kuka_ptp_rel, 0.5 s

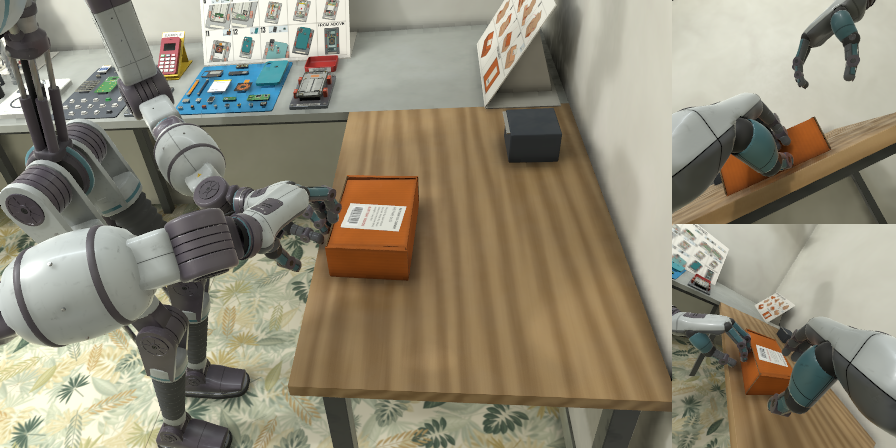R joints -1 43 -3 118 88 -48 -54, 498 -224 899, 26 38 -89, 46 76 46, 80, tips 21 8 153, 30 108 154, 6 108 154. L joints 2 19 -50 102 -104 -40 116, 479 -77 792, 81 -27 -52, -52 5 -85, 15, tips 21 -40 153, 30 -75 155, 6 -75 155. Torso joints 551. Base. Camera 718 -963 1531, -18 76 -62, 98 13 -11

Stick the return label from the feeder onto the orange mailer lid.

R: PTP_REL {A1 -5.51, A2 -10.22, A3 13.42, A4 -8.52, A5 18.89, A6 2.16, A7 -20.59}
R: GRIP(80.5)
L: PTP_REL {A1 -4.74, A2 7.01, A3 3.49, A4 11.05, A5 7.80, A6 6.03, A7 -7.38}
L: GRIP(41.6)
L: SET_thumb({thumb_x -0.2, thumb_y 14.1, thumb_z 0.7})
L: SET_index({index_x 0.1, index_y -15.9, index_z -0.1})
L: SET_middle({middle_x 0.0, middle_y -14.8, middle_z -0.1})
